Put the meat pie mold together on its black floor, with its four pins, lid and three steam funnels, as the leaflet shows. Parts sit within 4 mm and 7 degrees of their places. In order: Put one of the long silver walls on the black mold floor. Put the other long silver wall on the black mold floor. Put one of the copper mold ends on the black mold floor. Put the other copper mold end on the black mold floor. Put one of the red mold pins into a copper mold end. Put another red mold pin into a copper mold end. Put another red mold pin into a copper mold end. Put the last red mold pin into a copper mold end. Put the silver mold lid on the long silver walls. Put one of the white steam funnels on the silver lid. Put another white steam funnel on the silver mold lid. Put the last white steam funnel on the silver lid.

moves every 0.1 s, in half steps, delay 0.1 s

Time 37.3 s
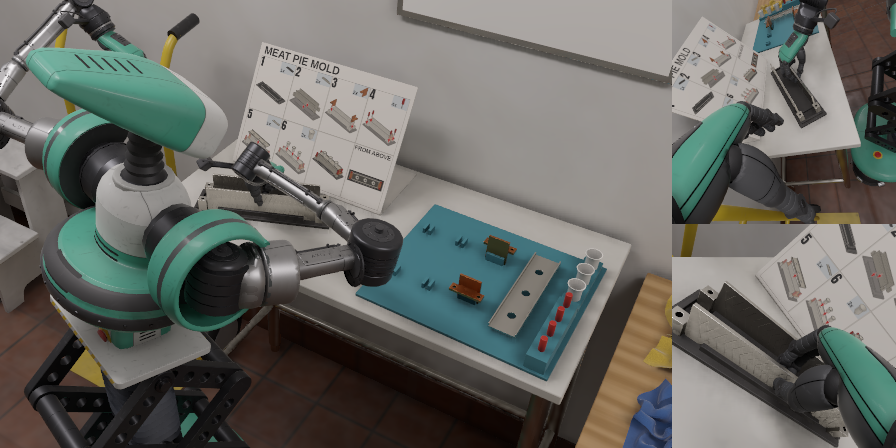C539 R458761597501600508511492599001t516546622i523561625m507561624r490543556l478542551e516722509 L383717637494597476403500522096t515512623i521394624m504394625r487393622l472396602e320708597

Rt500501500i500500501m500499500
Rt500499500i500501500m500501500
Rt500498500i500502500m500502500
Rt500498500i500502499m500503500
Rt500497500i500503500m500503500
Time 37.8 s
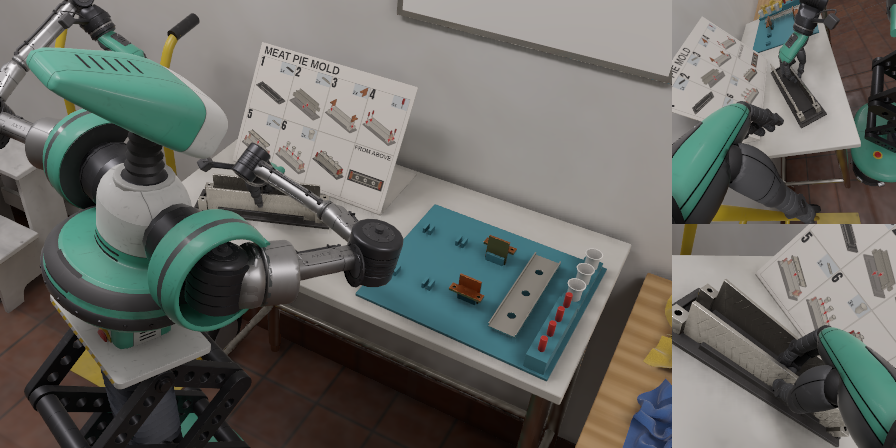C539 R458762597501600508511492599004t516543623i524563625m507563624r490543556l478542551e516722509 L383717637494597476403500522096t515512623i521394624m504394625r487393622l472396602e320708597

Rt500486501i500508500m500509501r500498503l500499503
Rt499482502i500510501m500510501r500497504
Rt499484501i500506500m500507501r500498507l501498506
Ri500501500m500501500l500499503
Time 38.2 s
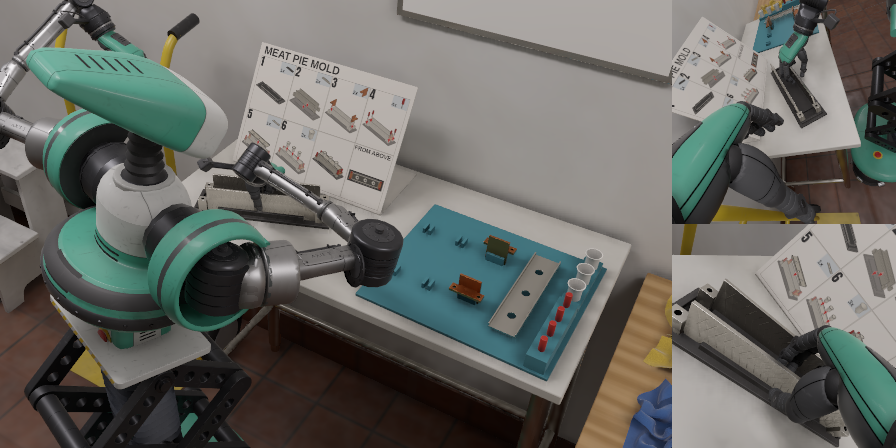C539 R458762597501600508511492599023t516532624i524570625m507571625r490541559l478541553e516722509 L383717637494597476403500522096t515512623i521394624m504394625r487393622l472396602e320708597

Rt500496500r500500504l500500503
Rt500498500l500500502
R500486500r500500502
R498462500
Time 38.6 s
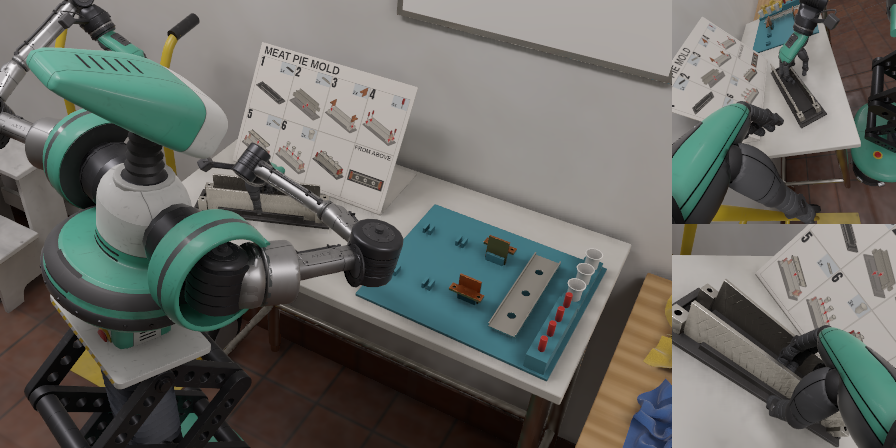C539 R458761597501600507511492599034t515523624i524571625m507572625r490540564l478540558e516722509 L383717637494597476403500522096t515512623i521394624m504394625r487393622l472396602e320708597

R506442497t500504500i500495500m500495500l501499502e506468501
R521436492500502500500r500500501e513462491
R549448486498504500500i500495500m500495500
R580474479498508502500t500503500i500496500m500496500
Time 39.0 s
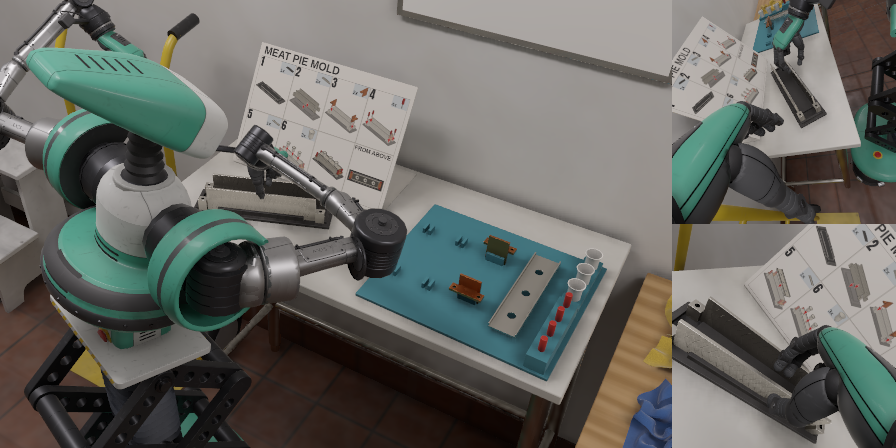C539 R461750596501600508512492599026t515526624i524567625m507568625r490540566l479539560e518716509 L383717637494597476403500522096t515512623i521394624m504394625r487393622l472396602e320708597

R600492473498510502500t500501500i500499500m500499500
R606500471498510500500t501506499i500497499m499497499r500500498l500501498
R606500471498510500500t500499500i500499500m499500500r499500500l500501500
R604500471498512500500t500504499i500497499m500498499r500500499e516494428
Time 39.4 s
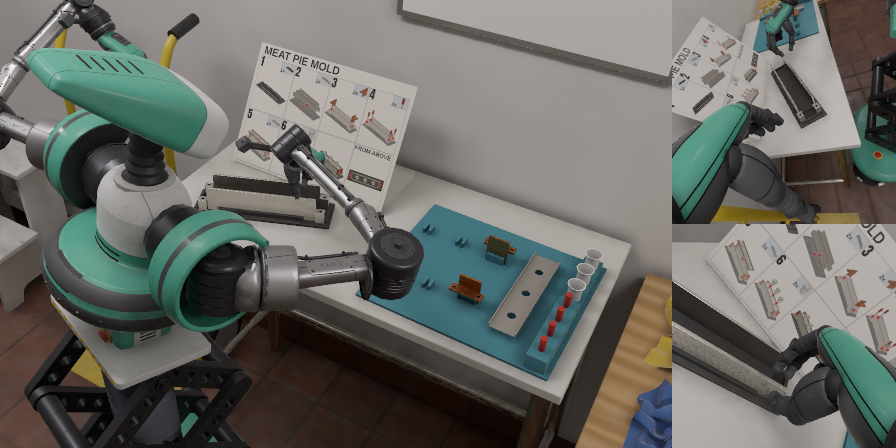C539 R483748590501600506519494598019t515530624i524564625m506564625r490540565l479539559e523716495 L383717637494597476403500522096t515512623i521394624m504394625r487393622l472396602e320708597

R604498471498512500500t500499501i500501501m500500501r500500501l500500501e512490433
R604498471498510500500t500503500i500499500m500499500e507494439
R604500471498510500500t501507498i500497499m500497499r500500498l500500498e503498446
R604500471498510500500t500499500i500501500m500501500r500500501l500499500e502496450
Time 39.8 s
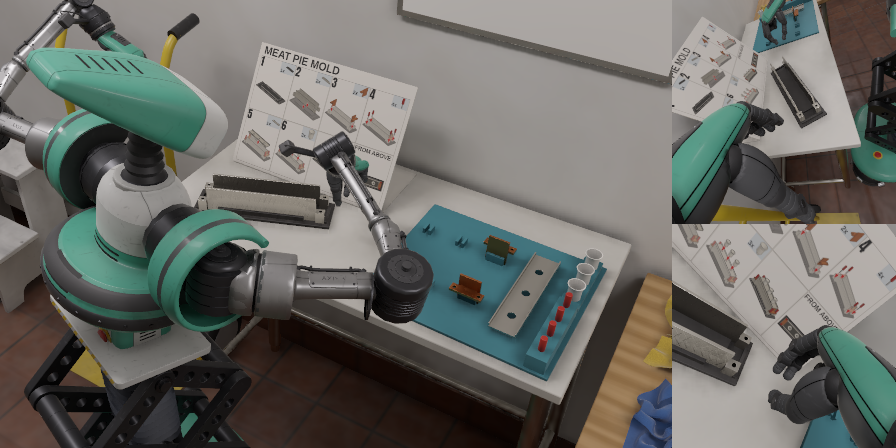C539 R505748584501600505527495596018t515531624i524563625m506564625r490540566l479540559e526715480 L383717637494597476403500522096t515512623i521394624m504394625r487393622l472396602e320708597

R604500471498512500500m500501501r500500501e500496456
R604500473500512500500i500503501e499496462
R604500471498510500500
R602500471498510500500
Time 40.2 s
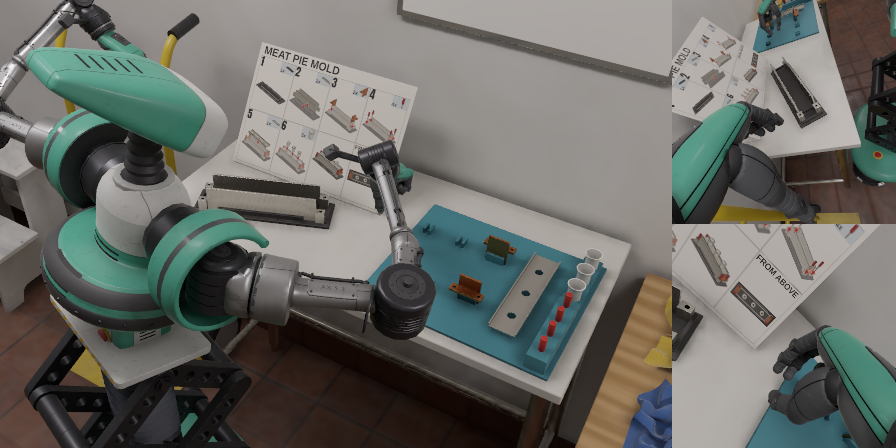C539 R528748578501600504535496593020t515530624i524564625m506564626r490540566l478539559e526714470 L383717637494597476403500522096t515512623i521394624m504394625r487393622l472396602e320707597

R602498471498510500500
R604498471500512500500
R602500473500512500500
R602500471498510500500
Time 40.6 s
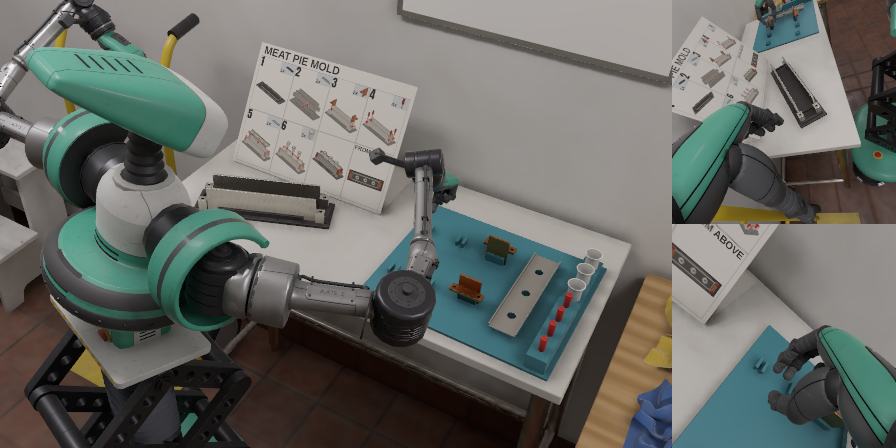C539 R551748572501600503543497590020t515529624i524565625m506564626r490540566l478539559e525714466 L383717637494597476403500522096t515512623i521394624m504394625r487393622l472396602e320707597

R602498471498510500500
R604498473498510500500e503488516
R600500473500510500500
R594502474500510500500
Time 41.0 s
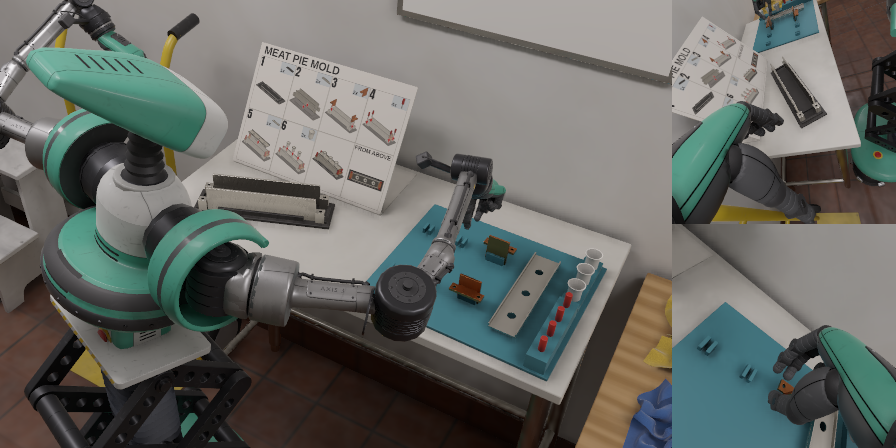C539 R573748565500600501549499587020t515529624i524565625m506564626r490540566l478539559e526713468 L383717637494597476403500522096t515512623i521394624m504394625r487393622l472396602e320708597

R570510480500508498500
R539522489500506498500
R514524497
hold
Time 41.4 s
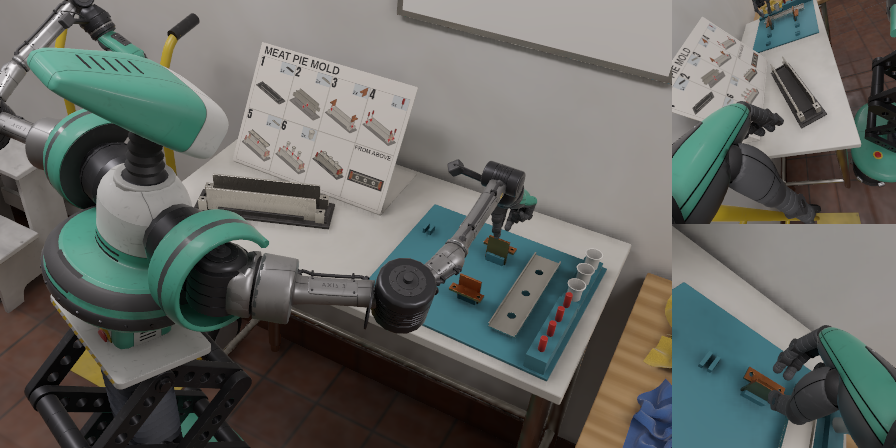C539 R586751562500600501554499584020t515529624i524565626m506564626r490540566l478539559e526713472 L383717637494597476403500522096t515512623i521394624m504394625r487393622l472396602e320708597

hold
hold
hold
R500518502
R502534502498500500500
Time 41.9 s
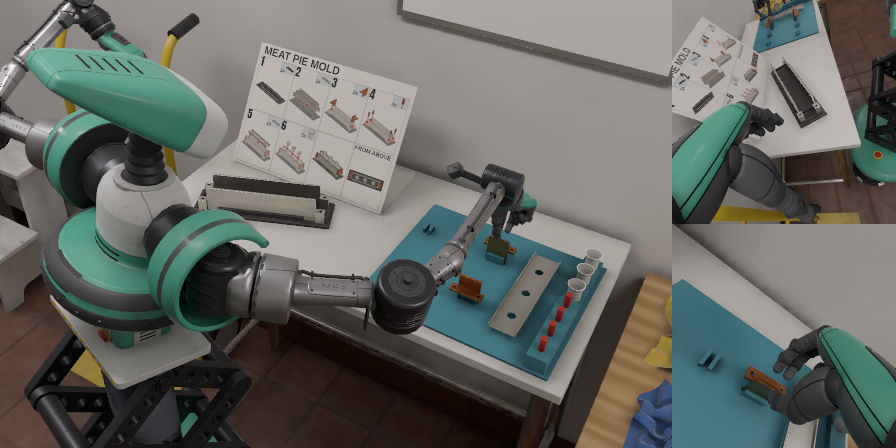C539 R586752562500600501554499584020t515529624i524565625m506564626r490540566l478539559e526714472 L383717637494597476403500522096t515512623i521394624m504394625r487393622l472396602e320708597

R500540502
R500534500
R500520500
hold
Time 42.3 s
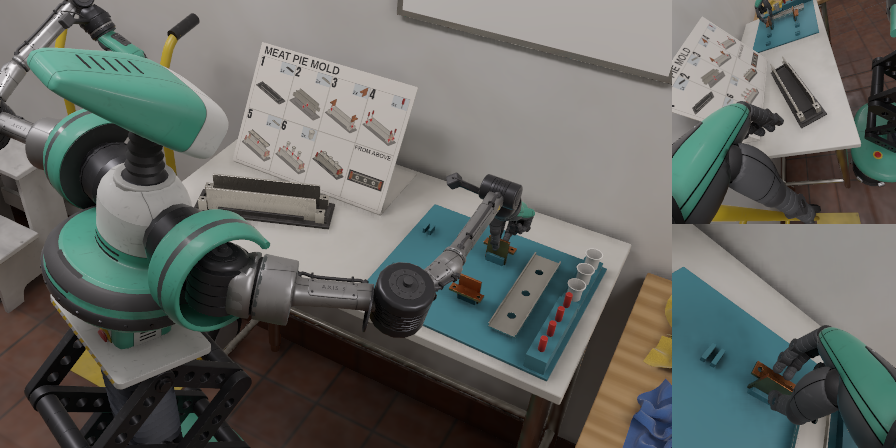C539 R587759562500600500554500584020t515529624i524565625m506564626r490540566l478539559e526716473 L383717637494597476403500522096t515512623i521394624m504394625r487393622l472396602e320708597

hold
Rt500502500i500497500m500497500
Rt500504500i500495500m500495500
Ri500494500m500495500
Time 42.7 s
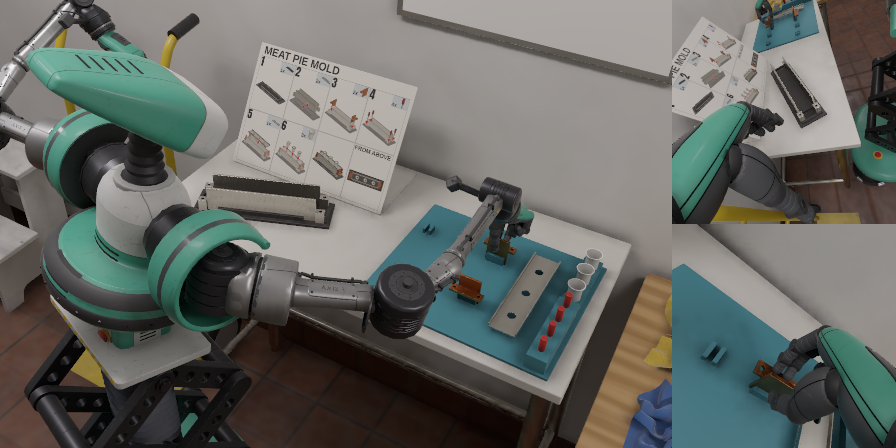C539 R587760562500600500554500584018t515530624i524563626m506563626r490540566l478539559e526717473 L383717637494597476403500522096t515512623i521394624m504394625r487393622l472396602e320708597

Rt500504501i500494500m500495500
Rt500503501i500494500m500495500
Rt500504500i500494500m500494500
Rt500501500i500494500m500494500
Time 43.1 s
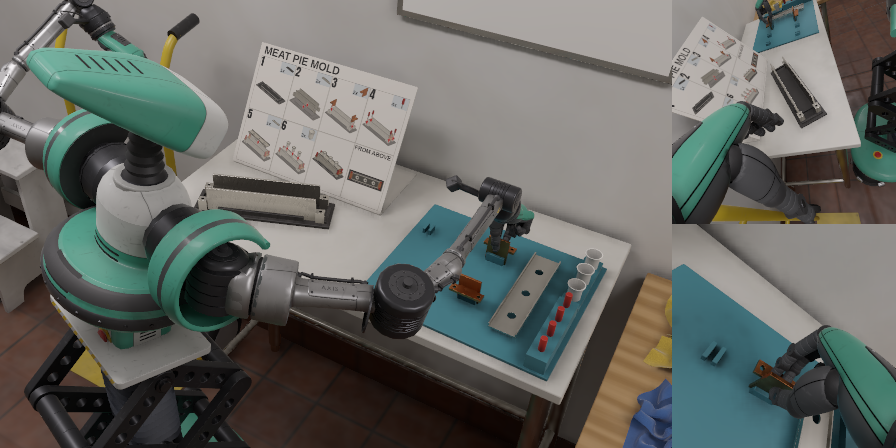C539 R587760562500600500554500584008t515534625i524557626m506557626r490540566l478539559e526717473 L383717637494597476403500522096t515512623i521394624m504394625r487393622l472396602e320708597

Rt500504499i500498499m500499499
Rt500509497i499497498m500498498r500500498l500501499
Rt501515495i499496497m500497497r500500497l501500497
Rt501516494i498495497m500495497l501501497
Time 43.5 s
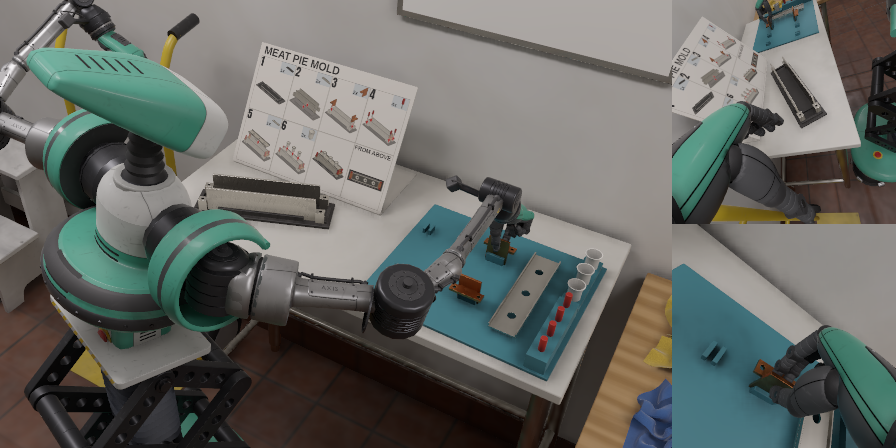C539 R587760562500600500554500584002t515536625i524553625m506553625r490540565l478539559e526717473 L383717637494597476403500522096t515512623i521394624m504394625r487393622l472396602e320708597

R500492500t501515495i499494498r500500497
R500482500r500500497l501501498
R500462502i499494498r500500497l500500498
R496446502m499494497r500500497l500500498
